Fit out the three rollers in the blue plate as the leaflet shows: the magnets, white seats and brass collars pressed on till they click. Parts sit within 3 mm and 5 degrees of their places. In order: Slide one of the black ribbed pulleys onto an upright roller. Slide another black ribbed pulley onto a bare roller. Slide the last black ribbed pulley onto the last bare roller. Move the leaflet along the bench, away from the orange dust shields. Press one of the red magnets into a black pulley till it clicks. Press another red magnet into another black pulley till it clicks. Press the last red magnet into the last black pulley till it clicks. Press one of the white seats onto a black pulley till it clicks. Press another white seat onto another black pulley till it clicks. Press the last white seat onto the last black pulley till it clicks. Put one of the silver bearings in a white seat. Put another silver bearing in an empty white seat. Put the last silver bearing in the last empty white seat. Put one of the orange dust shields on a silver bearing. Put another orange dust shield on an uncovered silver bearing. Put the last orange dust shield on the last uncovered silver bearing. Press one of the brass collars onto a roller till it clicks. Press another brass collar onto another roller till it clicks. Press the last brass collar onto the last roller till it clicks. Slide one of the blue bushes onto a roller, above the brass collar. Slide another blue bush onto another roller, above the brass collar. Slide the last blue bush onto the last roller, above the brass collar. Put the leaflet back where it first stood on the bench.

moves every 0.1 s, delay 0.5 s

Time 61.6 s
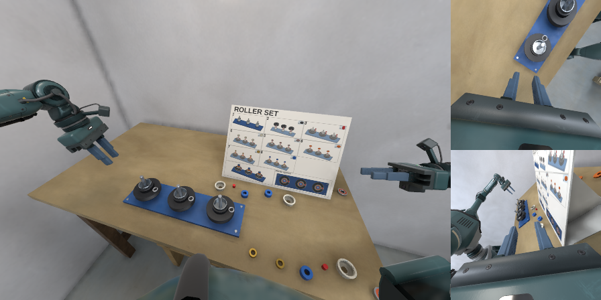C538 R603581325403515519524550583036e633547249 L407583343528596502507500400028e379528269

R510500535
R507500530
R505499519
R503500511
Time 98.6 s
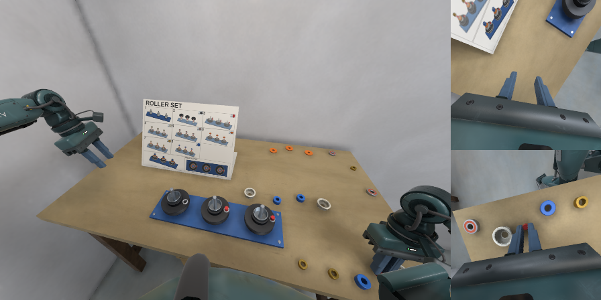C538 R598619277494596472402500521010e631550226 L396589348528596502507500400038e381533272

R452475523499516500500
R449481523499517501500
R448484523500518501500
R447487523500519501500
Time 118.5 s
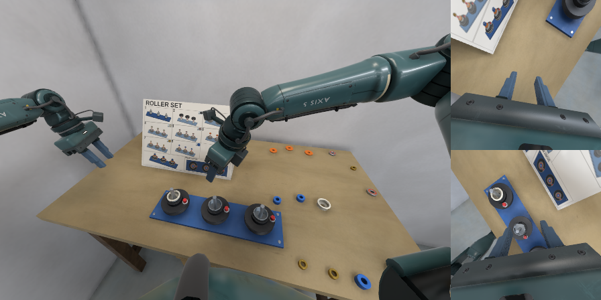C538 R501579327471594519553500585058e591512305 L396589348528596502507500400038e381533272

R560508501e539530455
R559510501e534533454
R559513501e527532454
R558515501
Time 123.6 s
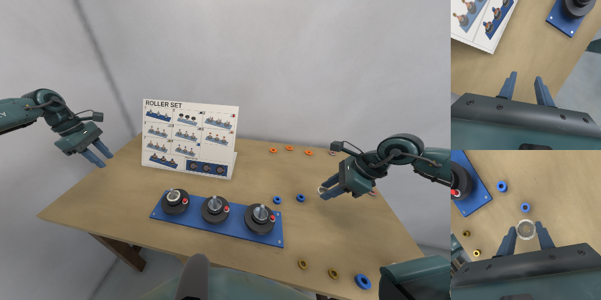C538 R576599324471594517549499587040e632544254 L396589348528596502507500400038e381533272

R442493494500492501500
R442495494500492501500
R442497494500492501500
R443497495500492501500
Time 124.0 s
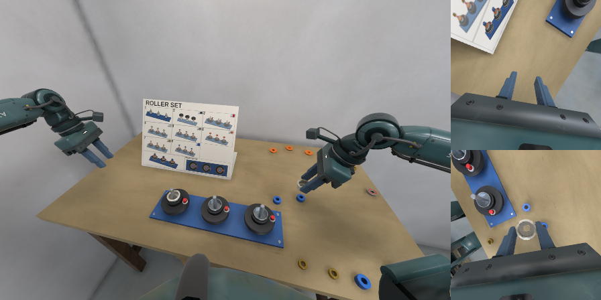C538 R554590323470594514539499592040e628538271 L396589348528596502507500400038e381533272

R443499495500492501500
R444501495500492501500e452487537
R449502495500493500500
R456504496500494500500
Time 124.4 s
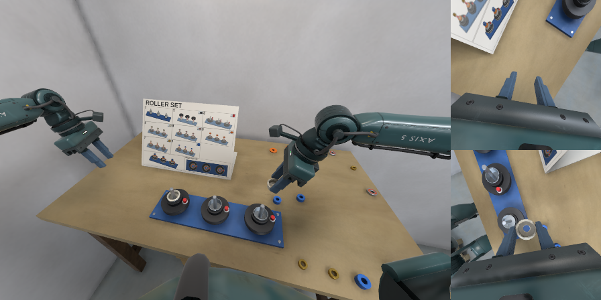C538 R530587320468594510528500596040e615529291 L396589348528596502507500400038e381533272

R466507497500495501500
R475509498500497501500
R485508499
R494508500501499500500
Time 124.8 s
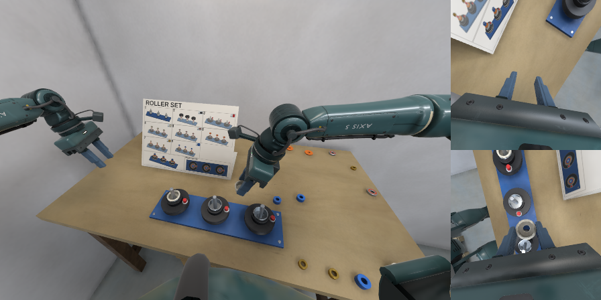C538 R506587318467594506517500599040e595524307 L396589348528596502507500400038e381533272

R499505501
hold
hold
R500500500
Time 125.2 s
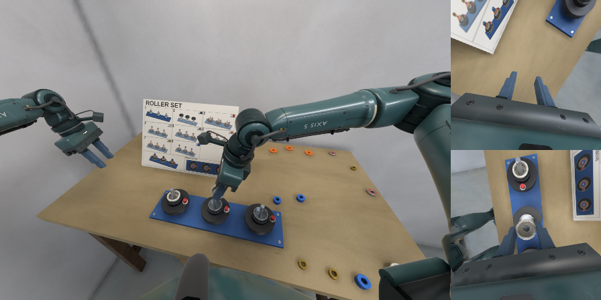C538 R493590317466594504511500599040e584525313 L396589348528596502507500400038e381533272

R500501500
R500503499
R500504499
R500506500
R500509500
R500513500
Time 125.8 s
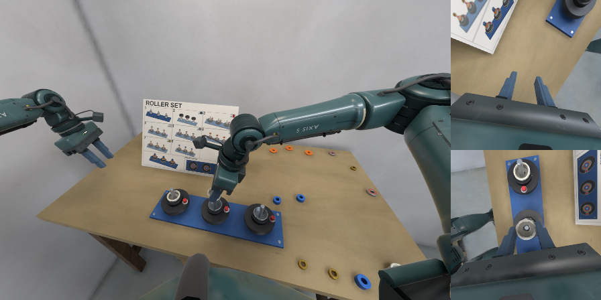C538 R492592317466594504511499599040e584525313 L396589348528596502507500400038e381533272

R500515500
R500515500
R500513500
R500510500500499500500e499502501
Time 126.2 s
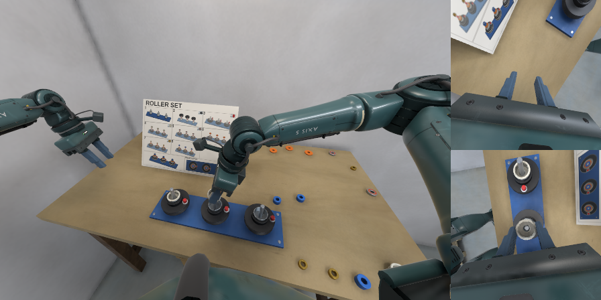C538 R492594317466594504511499599040e583527313 L396589348528596502507500400038e381533272

R500507500500497500500
R500505500500493500500
R500503500500489500500
R500502500500485501500
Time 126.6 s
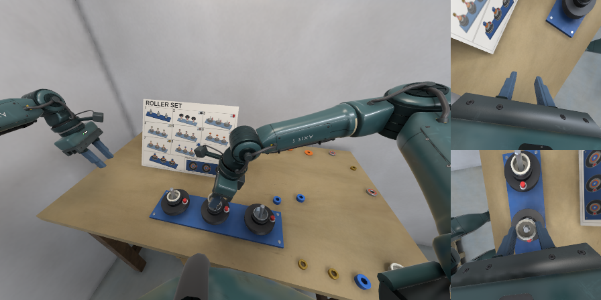C538 R492600317466594504511499599040e583530314 L396589348528596502507500400038e381533272

R500502500500484501500
R500503499500484500500
R500503499500485500500
R500502500500487500500
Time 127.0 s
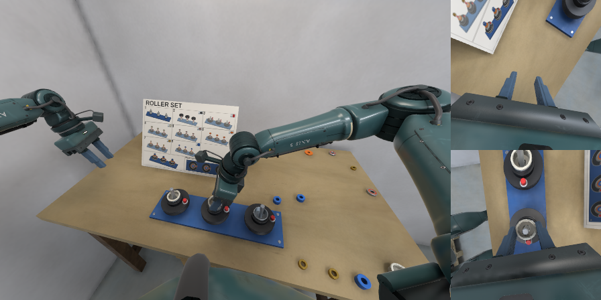C538 R492603317466594502504499600040e582531315 L396589348528596502507500400038e381533272

R500502500500490500500
hold
R500501499500498500500
hold
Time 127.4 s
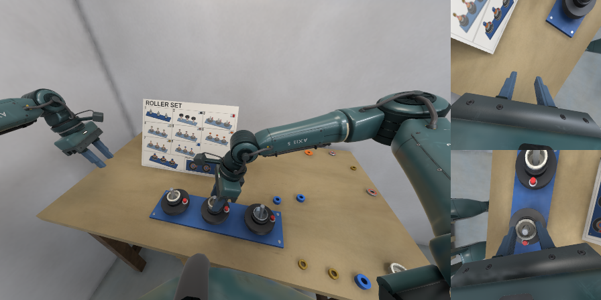C538 R492604317466594494481499598040e583534315 L396589348528596502507500400038e381533272

hold
R500501500
R500502500500500500510
hold
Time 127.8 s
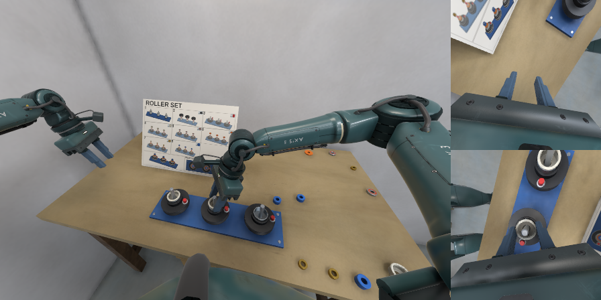C538 R492604317467594490470500595040e582535315 L396589348528596502507500400038e381533272

hold
hold
R500499500
R498495500
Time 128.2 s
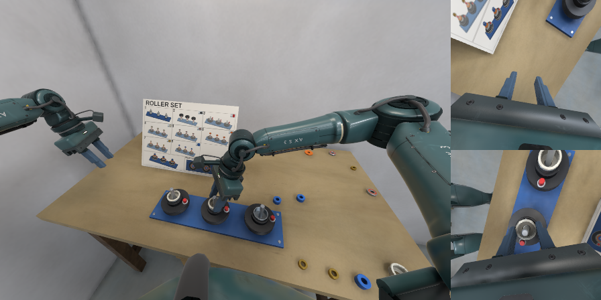C538 R492605317467594490469499595040e582535315 L396589348528596502507500400038e381533272

R497491499
R496492499
R496495499
hold
hold
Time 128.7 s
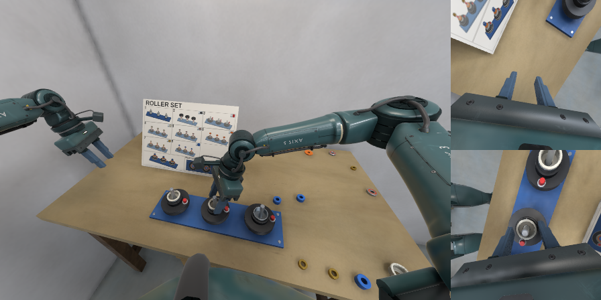C538 R492605317467594490469499595050e582535315 L396589348528596502507500400038e381533272

R500500500
R500500500500500500479
hold
hold
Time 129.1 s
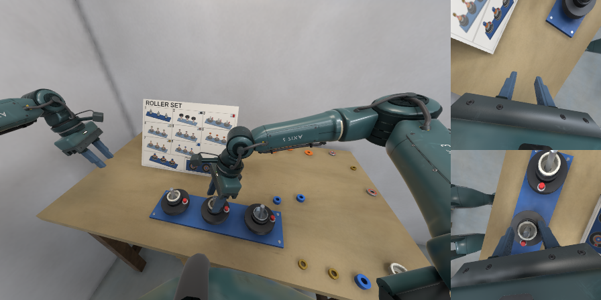C538 R491602316467594490469499595050e581534316 L396589348528596502507500400038e381533272

hold
hold
hold
R500502500
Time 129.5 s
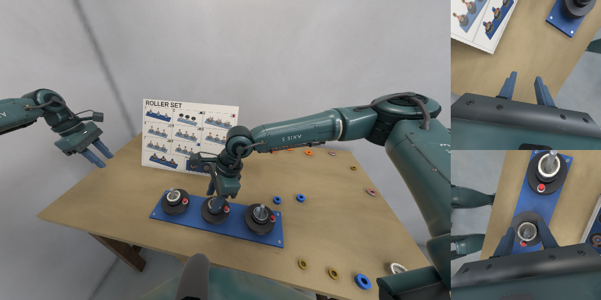C538 R491602316467594490469499595038e581534316 L396589348528596502507500400038e381533272

R500505500
R500506500
R500505500e499498500
R500503500
hold
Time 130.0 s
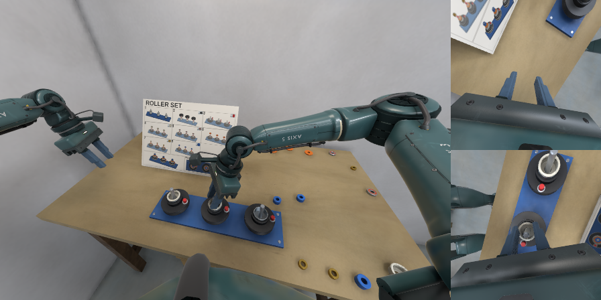C538 R491602316467594490469499595029e581534316 L396589348528596502507500400038e381533272

hold
hold
R500504500
R500506499
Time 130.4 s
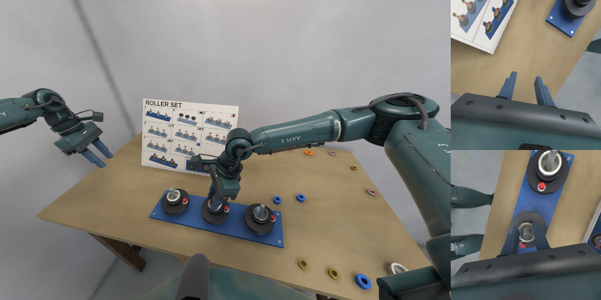C538 R491603317467594490469499595029e580533316 L396589348528596502507500400038e381533272

R499508499
R499510499
R499511499
R499512499
R498512499
R498513499
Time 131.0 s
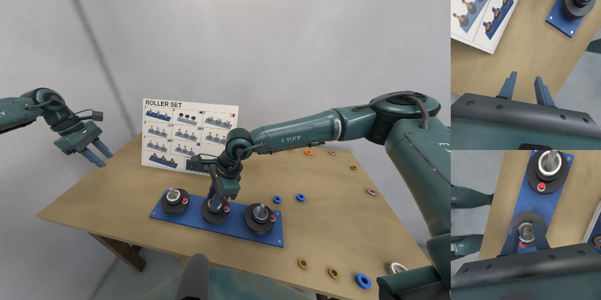C538 R490603317467594490469499595029e580533316 L396589348528596502507500400038e381533272

hold
hold
R498507499
R498499499
R499484499
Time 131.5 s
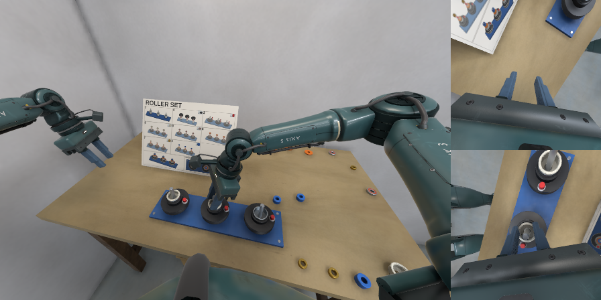C538 R490604317467594490469499595029e580533316 L396589348528596502507500400038e381533272

R502470500500500500529
R516468504500499500500
R530475508500498501500
R543484510500497501500
R551490510499496501500e544501476
R555495507499495501500
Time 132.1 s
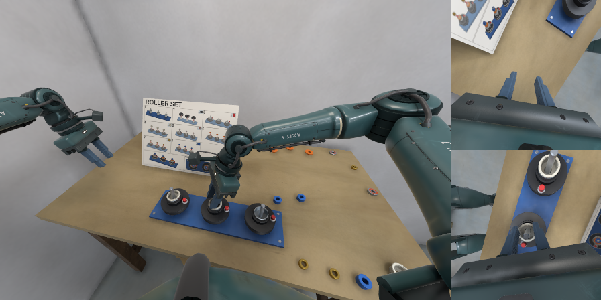C538 R491597316468594490469500595029e581530315 L396589348528596502507500400038e381532272

R556497505499495501500
R557499501499496501500
R557500499500496500500
R557502495500495500500
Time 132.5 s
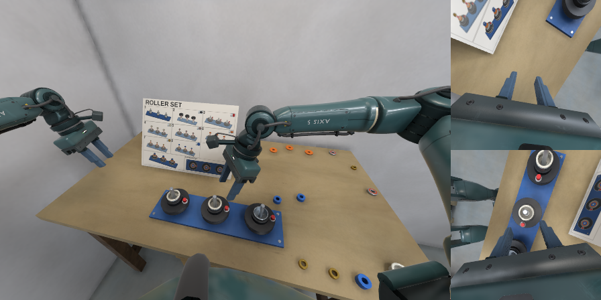C538 R507590320467594488466499594058e597530307 L396589348528596502507500400038e381533272

R556502492499495500500
R556503488499495500500
R555503485499495500500
R554504482499496501500
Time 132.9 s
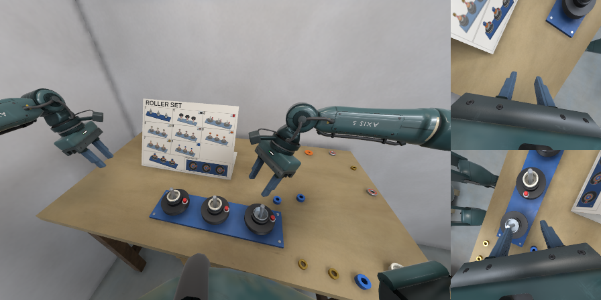C538 R530589320466593486460499592058e614534293 L396589348528596502507500400038e381533272

R553505479499496501500
R552506476499495500500
R550507474499495500500
R549509471499496500500e505512450
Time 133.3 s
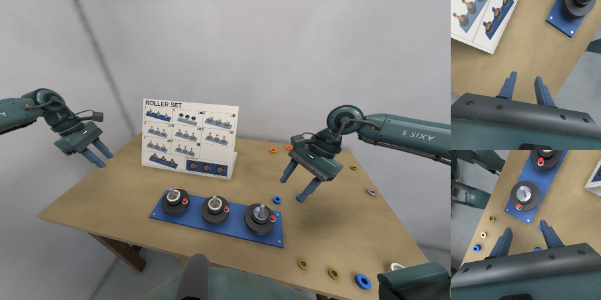C538 R553590315466592482453500588058e626539274 L396589348528596502507500400038e381533272

R548511469499496500500e503513450
R545512468500496500500e499512452
R544514466499496500500e496510454
R541518465499496500500e493509457
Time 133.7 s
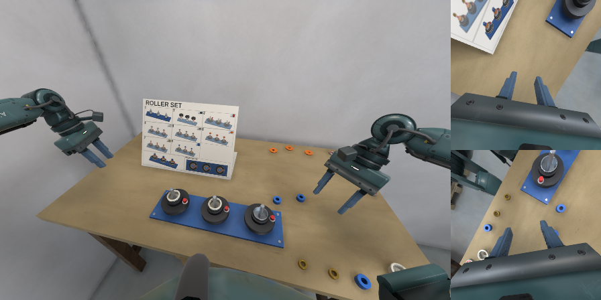C538 R575592305466592479448500585058e632543253 L396589348528596502507500400038e381533272

R538522465499496500500
R533525469499497499500
R526526475499498499500
R518525483
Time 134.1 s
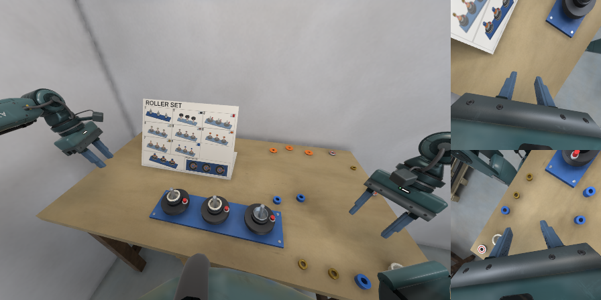C538 R596598290465591476443499582058e632548233 L396589348528596502507500400038e381533272

R511523489500499500500e497504492
R506518494e499502497
R502513498e500501500
Re500501501
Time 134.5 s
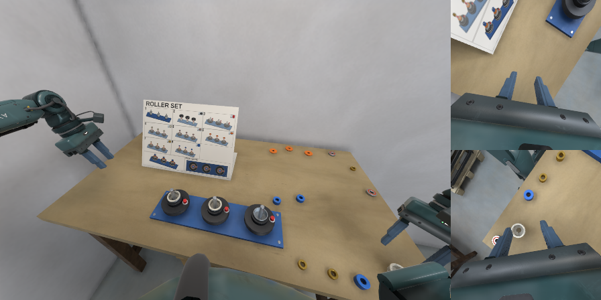C538 R608609278466591474440500580058e629550219 L396590348528596502507500400038e381533272

hold
R500500500
hold
hold
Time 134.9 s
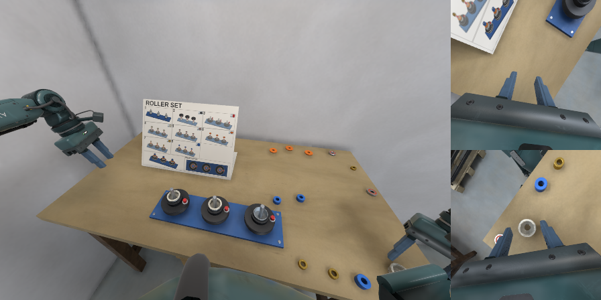C538 R610615275466590474439500579058e628550217 L396589348528596502507500400038e381533272

R500502500
R499505500
R499507500
R499508500
R500507500
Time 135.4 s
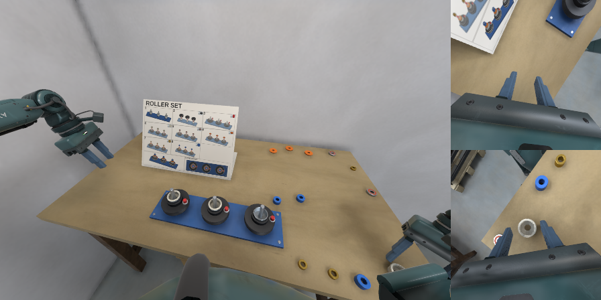C538 R610616275466591474439500579058e628551217 L396590348528596502507500400038e381533272

R500506500
R500504500
R500503500
hold
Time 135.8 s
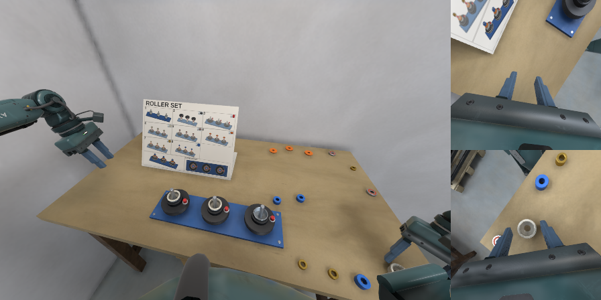C538 R610618275466590474439500579058e628551217 L396590348528596502507500400038e381533272

hold
R500500500500500500460
R500500500500500500460
R500500500500500500460
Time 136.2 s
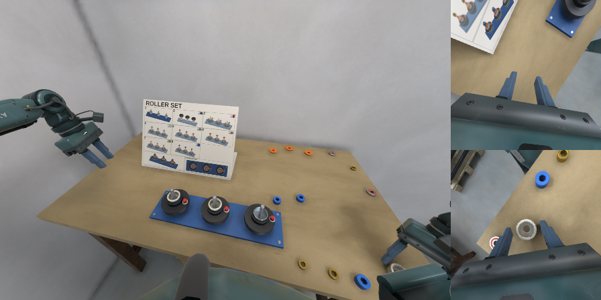C538 R609620275466591474439500579058e628551218 L396590348528596502507500400038e381533272

R500500500500500500460
R500500500500500500490
R500500500500500500490
R500500500500500500490
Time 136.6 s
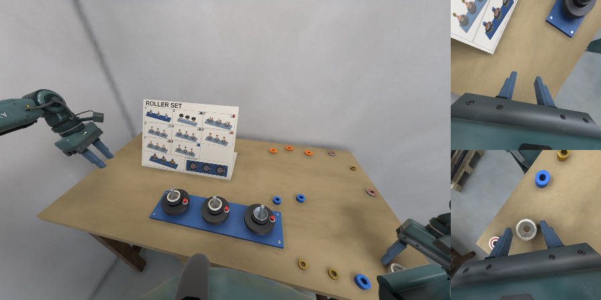C538 R610620275466591474439500579049e628551218 L396590348528596502507500400038e381533272

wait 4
R500494500
R499486500
R495474502
R490464504e500499500
R481458507e502495505
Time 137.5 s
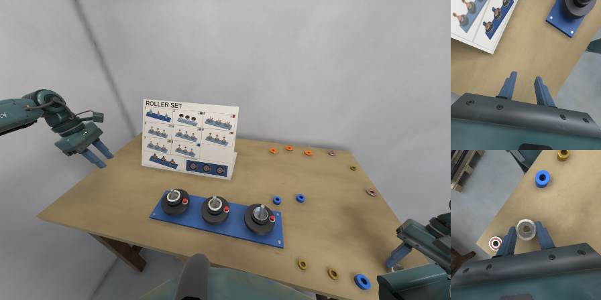C538 R610620275466591474439500579040e628551218 L396590348528596502507500400038e381533272

R471458511499499500500e505492514
R462463515e508491521
R457470517500499501500
R452478518
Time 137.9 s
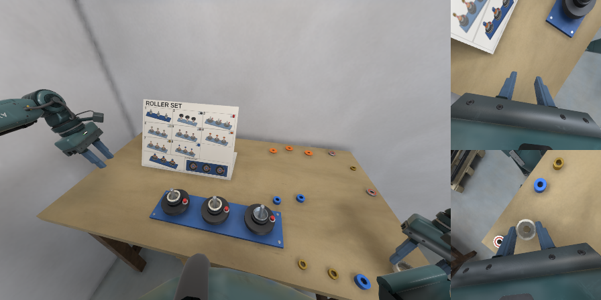C538 R608610276467591474439500579040e628549217 L396589348528596502507500400038e381533272

R450481520
R449486520
R449490521500499501500
R448493521
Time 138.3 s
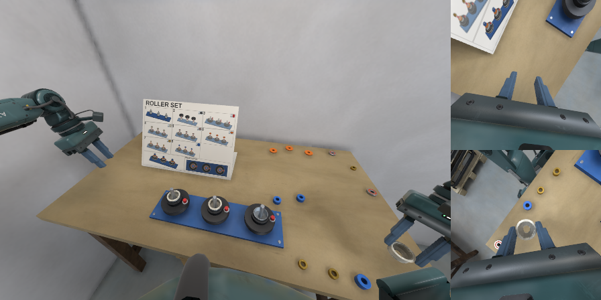C538 R594594282468591474438501579040e631546224 L396589348528596502507500400038e381532272

R448495521
R447497521500500501500e488490560
R447498521e483488560 Le500497499
R448500521e478489558
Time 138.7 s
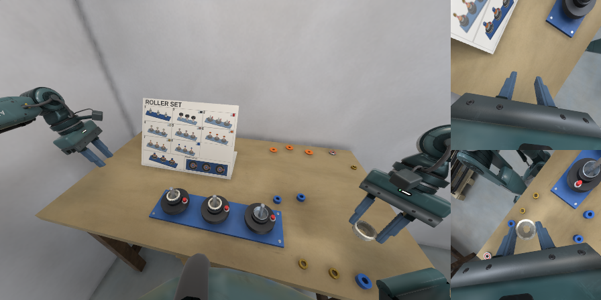C538 R573588290468591473437501578040e633543244 L396588348528596502507500400038e381532272

R451501521500500500500e474490554
R455503519
R461505516501499501500
R469508513
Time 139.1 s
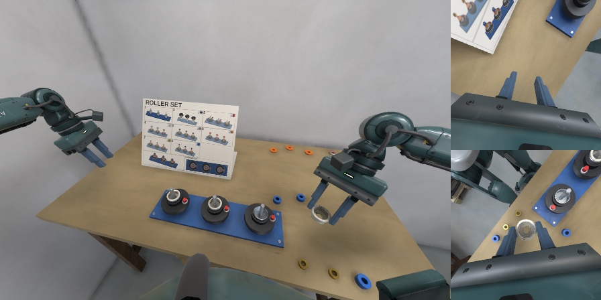C538 R549587300468591473437501577040e628540269 L396590348527596502507500400038e381533272

R477509510
R487509506
R495508502
R499505501
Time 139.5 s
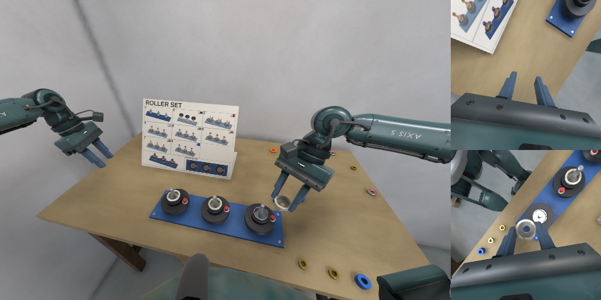C538 R533588307468591472436501577040e618537289 L396589348528596502507500400038e381532272

R500502501
hold
hold
R500501499
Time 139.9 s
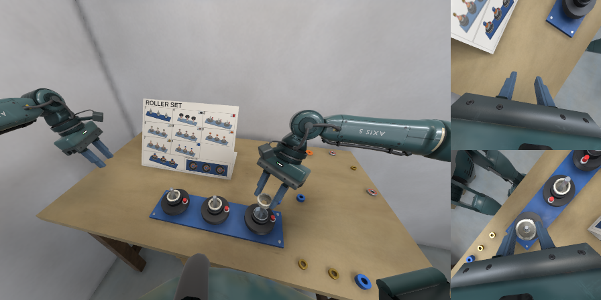C538 R527591309468591473436500577040e613538295 L396589348528596502507500400038e381532272

R500502497
R499503497
R499503499
R500506500
R500510500
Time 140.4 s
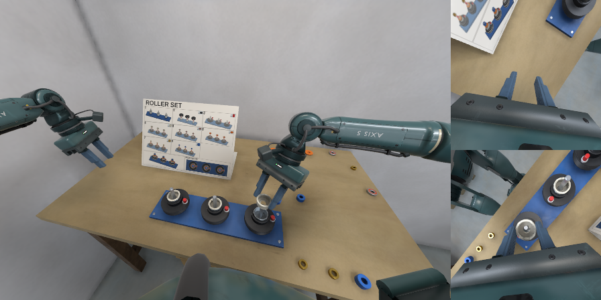C538 R527592309468591473436500577040e613538295 L396589348528596502507500400038e381532272

R500513499
R500514500
R500514500
R500513500
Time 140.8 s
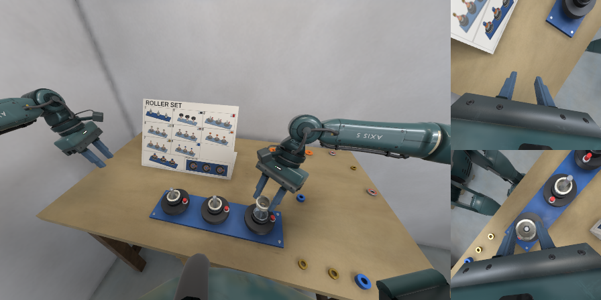C538 R527594309468591473436500577040e613539295 L396589348528596502507500400038e381532272

R500510500500501500500
R500507500500503500500
R500505501500507500500
R500504501500512500500
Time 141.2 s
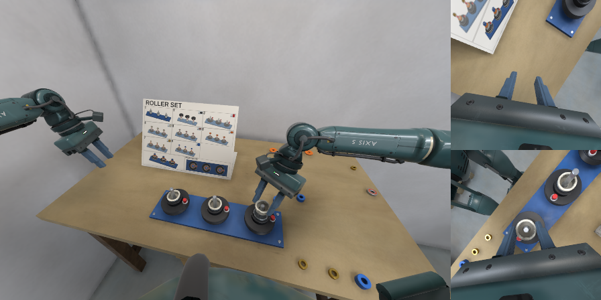C538 R527599309468591473436500577040e613541295 L396589348528596502507500400038e381532272

R500503500500515500500
R500503500500516500500
R500503500499516500500
R500502500499515500500
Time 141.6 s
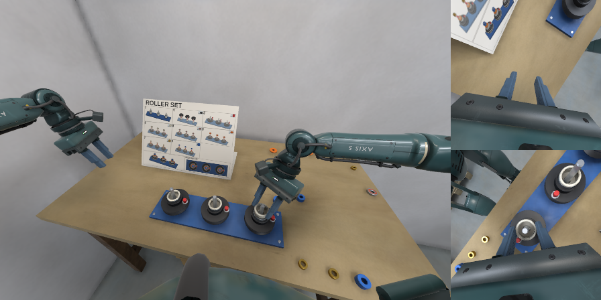C538 R526602309466591474439500580040e613542295 L396589348528596502507500400038e381532272

R500502500500513500500e506497494
R500502501500510500500
R500501500500505500500
hold
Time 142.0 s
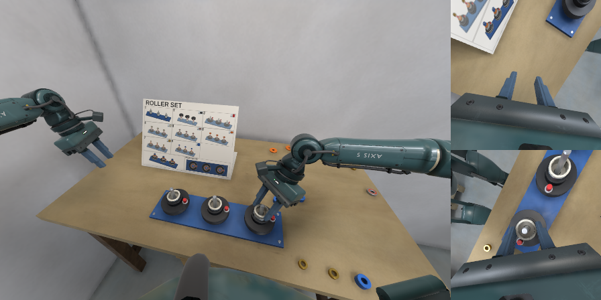C538 R526604309462591482459500591040e616543291 L396589348528596502507500400038e381533272

hold
hold
hold
R500501500500501500510
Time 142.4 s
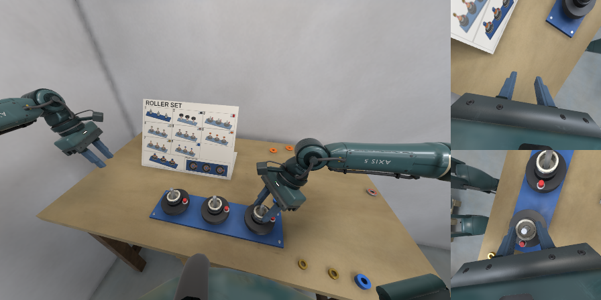C538 R526605309459591488472501596040e617542290 L396589348528596502507500400038e381533272

hold
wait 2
R500499500
R499495500
R497490499
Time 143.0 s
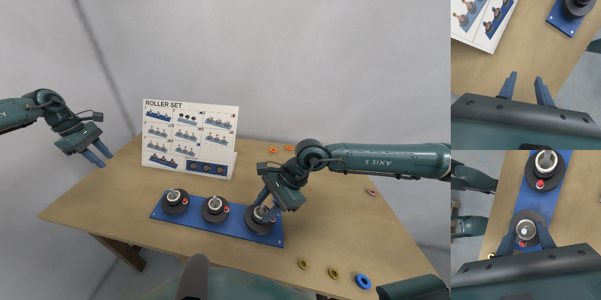C538 R526605309459591488473500596050e617542289 L396589348528596502507500400038e381533272

R496491499
R497495499
hold
hold
R499500500500499500479
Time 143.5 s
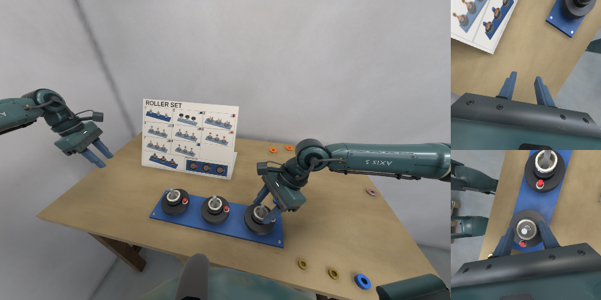C538 R526603309459590488473500596050e617542289 L396589348528596502507500400038e381533272

hold
hold
hold
hold
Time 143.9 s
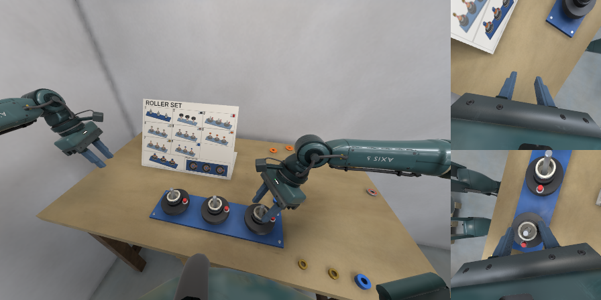C538 R525601309459591488473500596050e617541290 L396589348528596502507500400038e381533272

hold
hold
R500504500
R500507500
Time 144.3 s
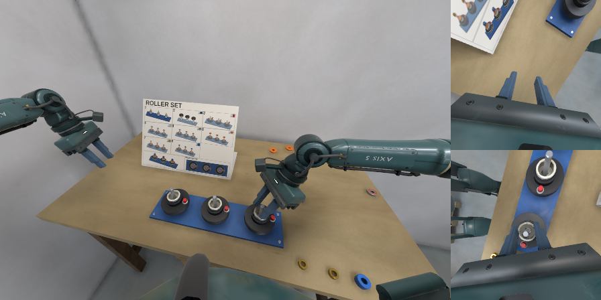C538 R525601309459591488472500596029e617541290 L396589348528596502507500400038e381533272

R500507500
R500504500
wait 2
R500504500
R500506499
